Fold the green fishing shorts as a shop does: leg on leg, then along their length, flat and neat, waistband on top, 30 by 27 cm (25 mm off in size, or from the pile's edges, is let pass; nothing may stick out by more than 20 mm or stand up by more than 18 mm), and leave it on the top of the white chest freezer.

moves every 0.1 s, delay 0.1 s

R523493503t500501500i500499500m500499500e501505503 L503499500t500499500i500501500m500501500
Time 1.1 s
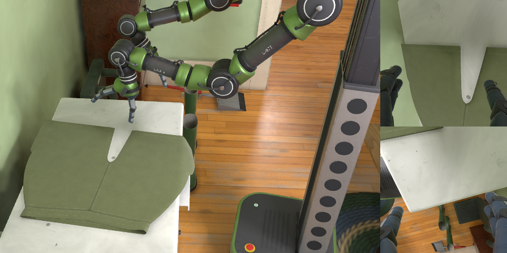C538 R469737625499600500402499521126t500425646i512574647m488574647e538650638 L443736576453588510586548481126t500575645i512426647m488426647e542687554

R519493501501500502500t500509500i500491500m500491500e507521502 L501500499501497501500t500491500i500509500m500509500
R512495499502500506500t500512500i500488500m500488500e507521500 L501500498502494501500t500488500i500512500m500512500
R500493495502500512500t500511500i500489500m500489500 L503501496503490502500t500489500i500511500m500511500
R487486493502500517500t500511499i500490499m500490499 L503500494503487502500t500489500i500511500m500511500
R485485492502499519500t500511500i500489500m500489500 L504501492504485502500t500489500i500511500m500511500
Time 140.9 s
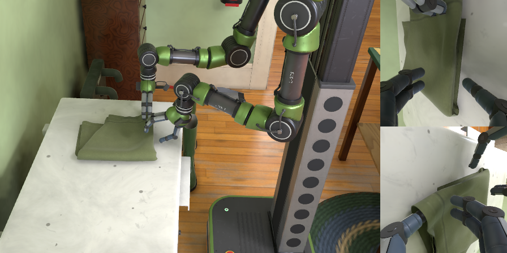C538 R471760598501574433502433426020t500480645i512518646m488517646e555708639 L481757568429570499570571502060t500539645i512462646m488462647e586712532

R501499502t500504500i500496500m500495500
R501499502t500504500i500496500m500495500
R501499502m500495500
Rt500504500i500496500m500495500
Rt500504500i500496500m500495500
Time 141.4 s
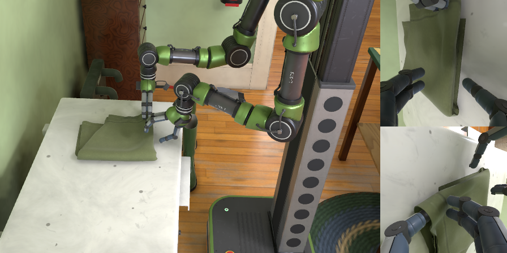C538 R471760599501574433502433426009t500485645i512513646m488510647e555708640 L481757568429570499570571502060t500539645i512462646m488462647e586712532

Rt500504500m500495500
Rt500504500i500496500m500495500
R500496500t500504501i500496501m500495500
R500492499t500504500i500496500m500494499
R499488499t500506500i500495500
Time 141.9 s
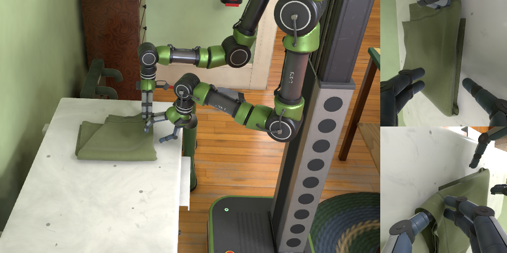C538 R471760599501574433502433426001t500489646i512509647m488505648e555708640 L481757568429570499570571502060t500539645i512462646m488462647e586712532

R500487499t500505499i500493499m500495499
R500487499t500502499m500497499
R500487498i500493499
R499487498t500510496i500494497m500492496
R499487498t500516493i500491495m500488494
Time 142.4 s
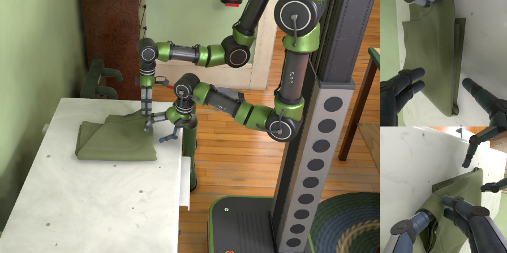C538 R470754598501574433502433426000t500489647i512505648m488505648e554708639 L481757568429570499570571502060t500539645i512462646m488462647e586712532

R499487498t500521490i500488493m500485492
R499487497
R500487497t500519491
R500488497
R500491498
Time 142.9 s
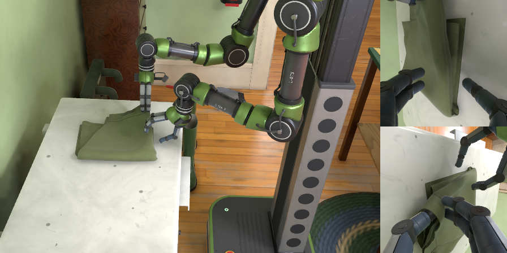C538 R469749597501574433502433426000t500491646i512505647m488505648e553708639 L481757568429570499570571502060t500539645i512462646m488462647e586712532

hold
hold
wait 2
L497498501t500508500i500492500m500492500
L492496502
L489496503
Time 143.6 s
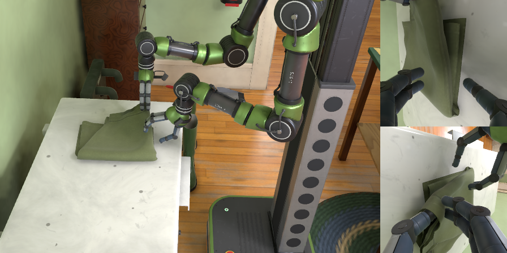C538 R469748597501574433502433426000t500491646i512505647m488505648e553707639 L480757568429570499570571502066t500542646i512459647m488459647e586712532

L488496504
L488497504i500499500
L488497503
L488497503
L489498503
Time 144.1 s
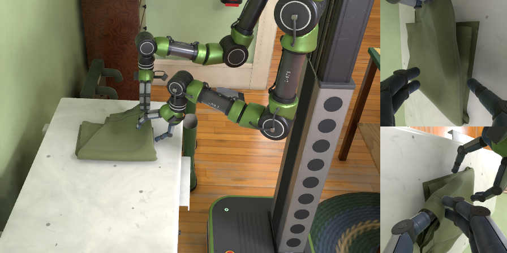C538 R469748597501574433502433426000t500491646i512505647m488505648e553707639 L474755569429570499570571502075t500547645i512455647m488455647e581712534

L489499503499500500500
L489499502
L489500501
L489500501
L489501500
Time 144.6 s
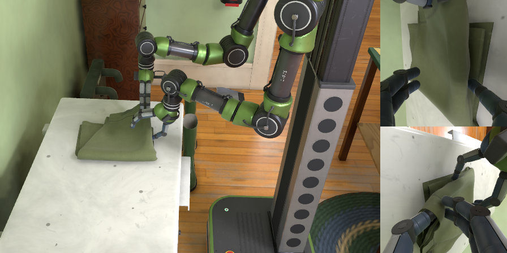C538 R469748597501574433502433426000t500491646i512505647m488505648e553707639 L469755570429571498571571501075t500547645i512455647m488455647e576712537

L490502500
L493501500
hold
hold
hold
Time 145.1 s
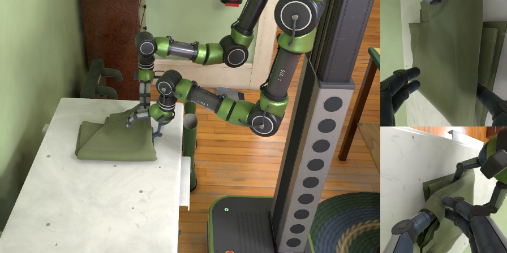C538 R469748597501574433502433426000t500491646i512505647m488505648e553707639 L466756570429571498571571501075t500547645i512455647m488455647e573712538

hold
L501500500
L501501500
hold
L501502500
hold
L501502500
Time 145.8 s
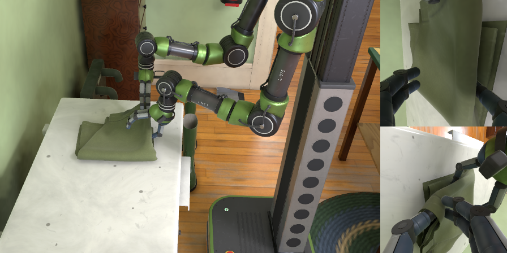C538 R469748597501574433502433426000t500491646i512505647m488505648e553707639 L466757570429571498571571501075t500547645i512455647m488455647e573712538

L501502500
L501502500
L501502500
L501502500
L501502500
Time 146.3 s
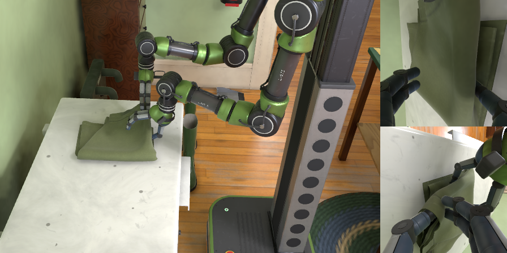C538 R469748597501574433502433426000t500491646i512505647m488505648e553707639 L466758570429571498571571501075t500547645i512455647m488455647e573712538

L501502500
L501502500
L500503500
L500503500
L500503500
L501499500t500504501
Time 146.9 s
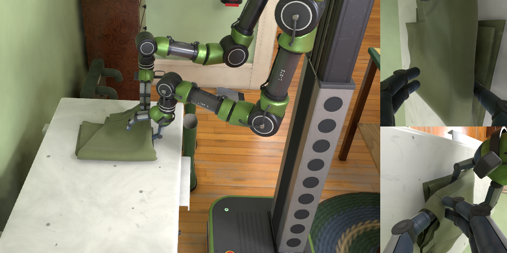C538 R469748597501574433502433426000t500491646i512505647m488505648e553707639 L466758570429571498571571501072t500544645i512455647m488455647e573712538

hold
Lt500505501
Lt500505500
hold
Lt500505499
R501499501
R501500503 L500501500t500505499
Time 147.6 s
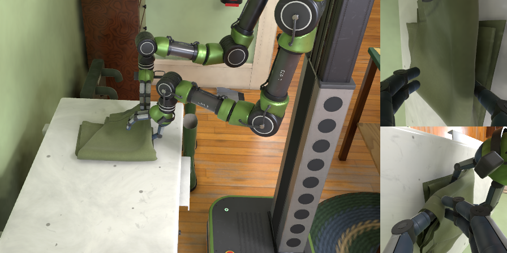C538 R469748597501574433502433426000t500491646i512505647m488505648e553707639 L466758570429571498571571501074t500545646i512455647m488455647e573712538

R501500505 Lt500505500
R501500506
R501499506 Lt500505500
R501499506
R501499506
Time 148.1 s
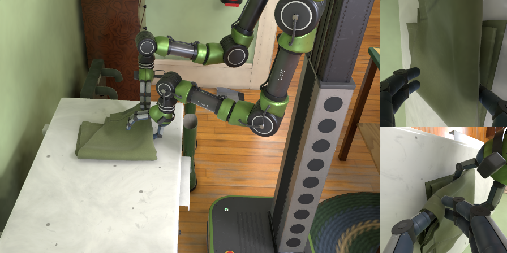C538 R469748599501574433502433426000t500491646i512505647m488505648e553708639 L466758570429571498571571501075t500546645i512455647m488455647e572712538

R501500506 Lt500505500
R501500506
R501500506
R501499506
R501499506
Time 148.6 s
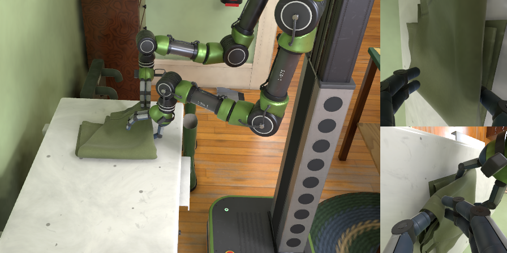C538 R469748601502574433502433426000t500491646i512505647m488505648e553708640 L466758570429571498571571501075t500546645i512455647m488455647e572712538

R501499506
R501500506
R501500506
R501500506
hold
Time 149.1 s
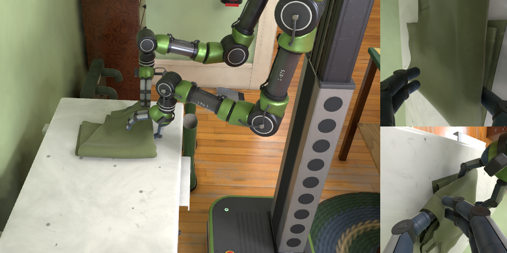C538 R469748604501574433502433426000t500491646i512505647m488505648e553708640 L466758570429571498571571501075t500546645i512455647m488455647e572712538

R501499503
hold
hold
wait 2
R501499502
R501499505
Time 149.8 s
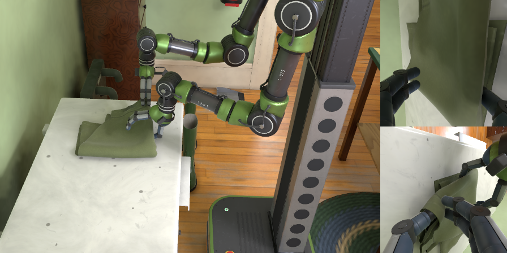C538 R469748605501574433502433426000t500491646i512505647m488505648e554708641 L466758570429571498571571501075t500546645i512455647m488455647e572712538

R501500507
R501500507
R501501507 Lt500506501
R501501506
R501502506
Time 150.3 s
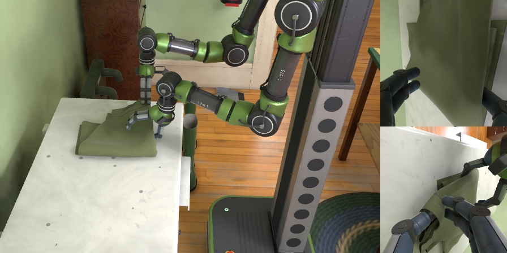C538 R469748607501574433502433426000t500491646i512505647m488505648e554708641 L466758570429571498571571501075t500547646i512455647m488455647e572712538

R501502505
R501502504 Lt500505499
R501502504
R501504503
R501505503
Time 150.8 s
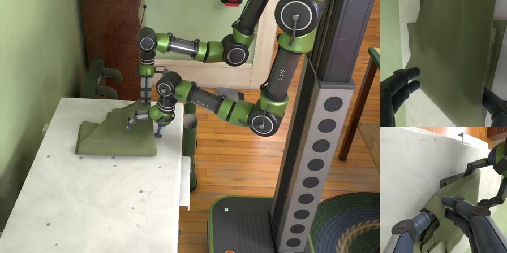C538 R469749609501574433502433426000t500491646i512505647m488505648e554708642 L466758570429571498571571501075t500547646i512455647m488455647e572712538

R501507502
R501508502
R501509502
R501509501
R501507501
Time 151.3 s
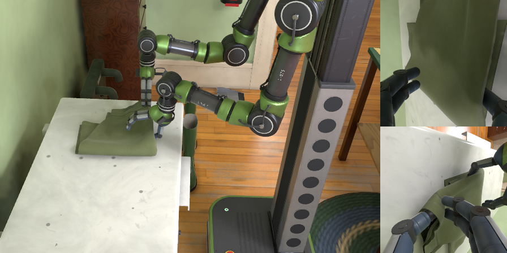C538 R469753610501574433502433426000t500491646i512505647m488505648e554708642 L466758570429571498571571501075t500547646i512455647m488455647e572712538

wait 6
R500500500
hold
hold
hold
L502499499
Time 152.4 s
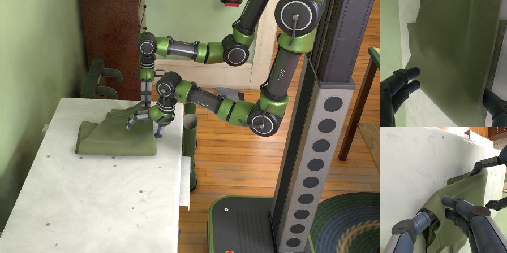C538 R469755611501574433502433426000t500491646i512505647m488505648e554708642 L466758570429571498571571501075t500547646i512455647m488455647e572712538

L503497499
L503495499
L504495500
L506495500
L508496500t500501500
